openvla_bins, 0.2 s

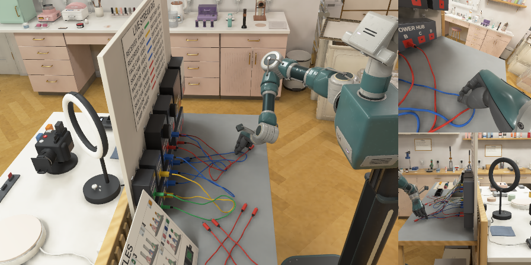R 168 79 1527, -39 74 55, -3 -61 79, 0, tips 18 39 126, 19 53 126, 6 44 66, -9 40 59, -21 40 53. Base. Camera 972, -3 -81 -58

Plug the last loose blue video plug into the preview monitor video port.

128 128 128 128 128 128 0 128 130 127 128 126 127 128 128 126 127 129 127 128 129 127 128 128 128
